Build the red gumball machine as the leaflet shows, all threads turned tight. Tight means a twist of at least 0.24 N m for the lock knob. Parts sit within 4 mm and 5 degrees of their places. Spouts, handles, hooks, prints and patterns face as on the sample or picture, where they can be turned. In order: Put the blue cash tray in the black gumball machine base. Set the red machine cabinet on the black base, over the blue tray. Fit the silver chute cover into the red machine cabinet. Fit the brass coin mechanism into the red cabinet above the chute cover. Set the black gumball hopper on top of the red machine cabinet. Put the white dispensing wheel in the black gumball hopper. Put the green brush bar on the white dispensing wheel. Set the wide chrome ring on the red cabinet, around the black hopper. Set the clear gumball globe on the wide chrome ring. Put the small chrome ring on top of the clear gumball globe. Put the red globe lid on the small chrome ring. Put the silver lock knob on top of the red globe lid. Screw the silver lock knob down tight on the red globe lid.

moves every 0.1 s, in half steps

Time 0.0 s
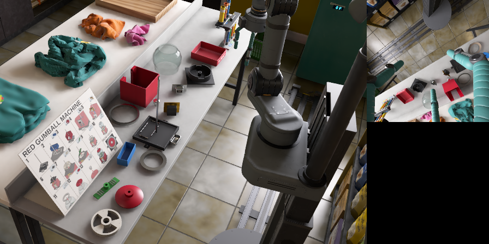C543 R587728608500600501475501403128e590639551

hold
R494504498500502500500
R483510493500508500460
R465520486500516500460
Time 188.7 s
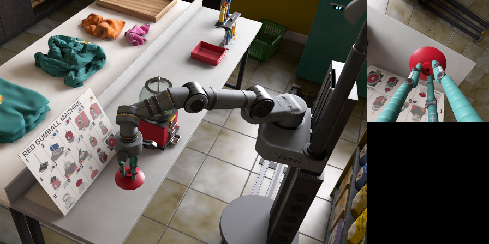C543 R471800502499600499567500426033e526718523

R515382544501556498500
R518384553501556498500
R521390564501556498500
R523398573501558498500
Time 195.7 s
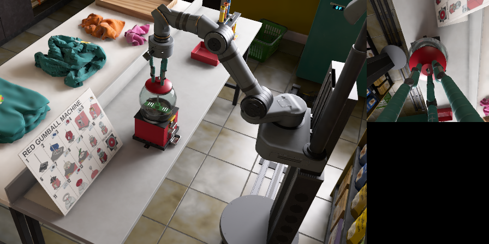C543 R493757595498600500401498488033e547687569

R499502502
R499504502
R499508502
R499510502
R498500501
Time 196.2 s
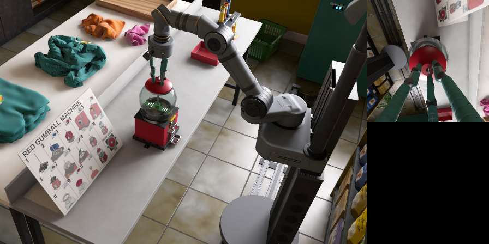C543 R493757595499600500401499488033e547688569

hold
hold
hold
R500500500500500500500
hold
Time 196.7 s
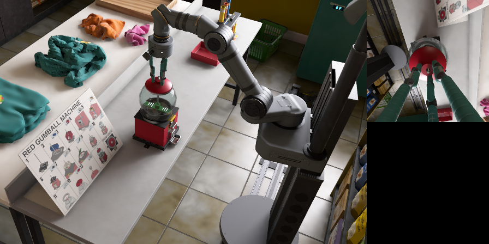C543 R493757595499600500401499488033e547688569

hold
R500500500499500502516
hold
hold
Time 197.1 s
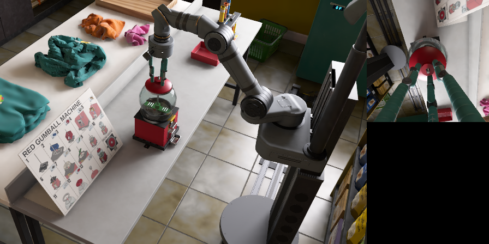C543 R493757595498600500401498488040e547687569

hold
hold
hold
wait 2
R500488500
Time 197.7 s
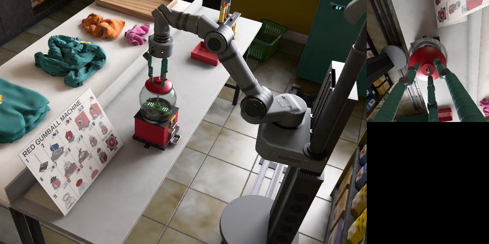C543 R493757595498600500401498488050e547687569

R500474500
R499452502500498500500
R498438506500494500500
R498442520500490500500
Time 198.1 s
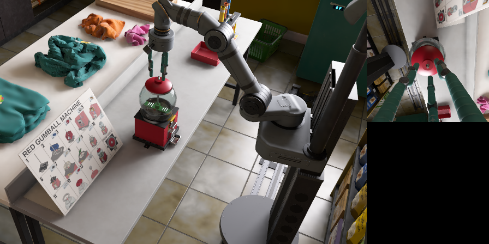C543 R493748596498600500401498486049e547686571

R498460537498484499500
R498492558498480499500
R497520576498476499500
R497546589501472498500
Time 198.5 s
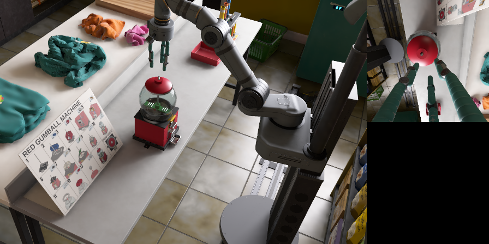C543 R493745607498600499404498473050e544689582

R495562596500468500500
R496572594500468500500
R496578593502468501500
R496586586502466501500
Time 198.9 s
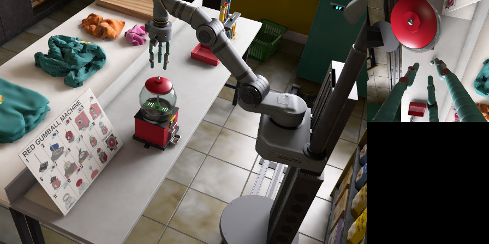C543 R492760627500600500413500451049e541697596

R496592578499466502500
R495598567499466502500
R496604559501466502500e488556534
R496610549502466501500
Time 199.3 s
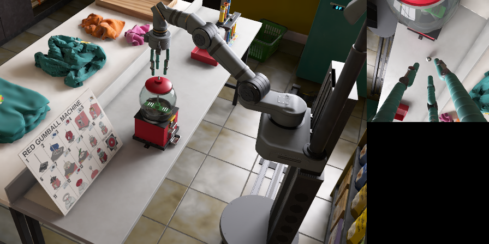C543 R491781642500600499428499431050e538709607

R497614539502468501500
R496616530501468502500
R497614524501468502500
R498602514501470502500
